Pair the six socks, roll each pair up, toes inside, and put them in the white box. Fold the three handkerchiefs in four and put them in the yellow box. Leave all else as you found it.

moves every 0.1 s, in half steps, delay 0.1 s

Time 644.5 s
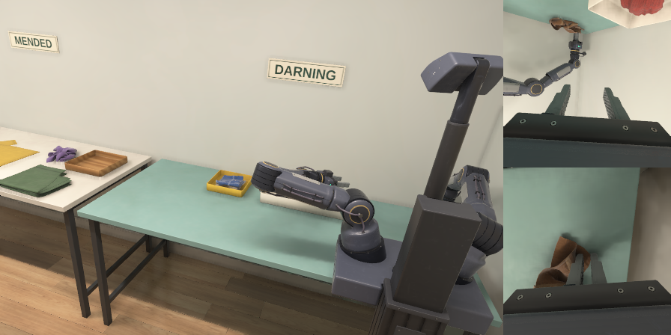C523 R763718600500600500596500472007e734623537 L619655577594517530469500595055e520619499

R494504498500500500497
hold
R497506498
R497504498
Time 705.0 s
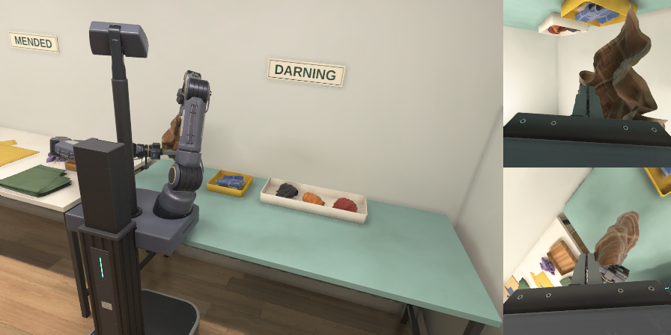C523 R415612662468587539554550432002e450561562 L411660647597507524476500597002e280649612

R509502497488520504500 L463492502497508519500
R510504495488520504500 L463492502497508519500
R510504495488520504500 L465492503497508519500
R508502495488520504500 L465492503497506519500
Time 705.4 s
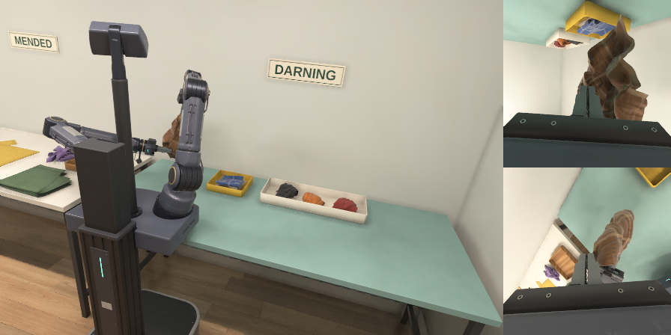C523 R417613661471589535543545422002e448561563 L403659648596521518482499598002e278624608

R506504494488520504500 L463490505497508519500
R506504494488518504500 L463490505497508519500
R506504494488518504500 L463490505497508519500e530420472
R504504493488520504500 L465490503497508519500
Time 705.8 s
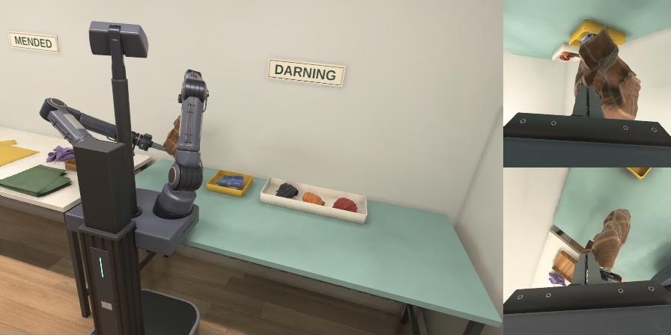C523 R418614661473591531530538413002e447562565 L395657649593535512487500599002e284602602

R504506491490522505500 L465490503500508519500
R504508491491522503500 L469490504501508517500
R502510489492520502500 L471492505501508517500
R499510487490520501500 L469490504500508519500
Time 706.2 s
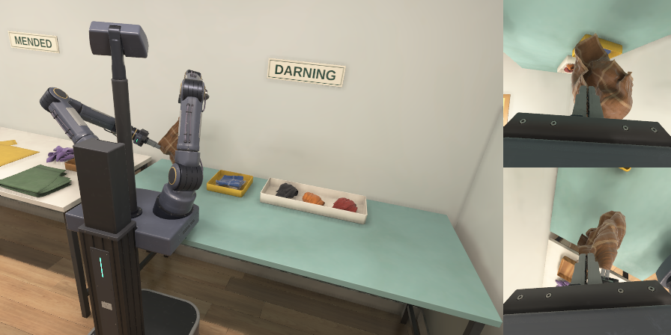C523 R418615660475593528515532406002e445562566 L388655651588546507493499600002e290589597

R499510483490522501500 L468490505500508519500
R498512482491522503500 L468490505501508517500
R496512481491520503500 L468490505501508517500
R494512480490520501500 L469488504501508517500
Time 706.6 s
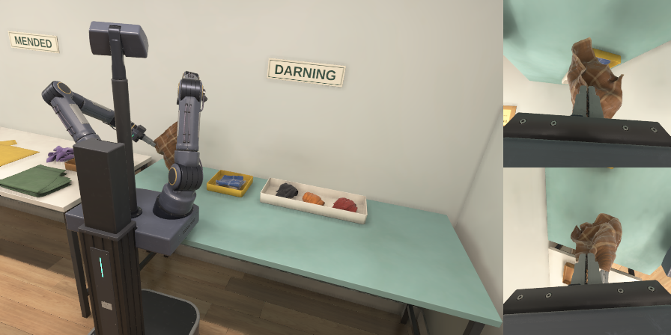C523 R417618657478594525500525403002e443562565 L381654652582558502498499600002e296582594

R494512477490522501500 L469488504501508517500
R494514477492522502500 L469488504501508517500
R493512478491522503500 L470486502501508517500
R493514478489522502500 L470486502500508519500
